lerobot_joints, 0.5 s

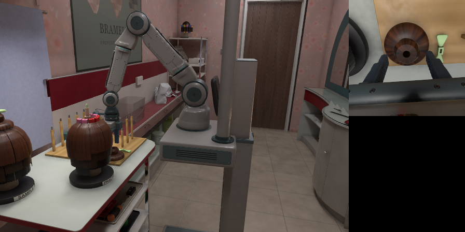R joints -3 36 7 128 -15 17 24, 438 61 885, -1 0 -100, -2 -100 0, 68. Torso joints 597. Base. Camera -76 1142 1355, 19 -94 -27, -98 -20 2
{"j1.pos": -2.6, "j2.pos": 35.9, "j3.pos": 7.5, "j4.pos": 128.3, "j5.pos": -14.7, "j6.pos": 17.1, "j7.pos": 23.7, "grip.pos": 62, "t1.pos": 596.6, "forward.pos": 0.0, "left.pos": 0.0, "turn_left.pos": 0.0}

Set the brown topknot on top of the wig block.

{"j1.pos": -4.2, "j2.pos": 40.5, "j3.pos": 5.6, "j4.pos": 127.2, "j5.pos": -15.3, "j6.pos": 13.4, "j7.pos": 24.3, "grip.pos": 62, "t1.pos": 596.6, "forward.pos": 0.0, "left.pos": 0.0, "turn_left.pos": 0.0}
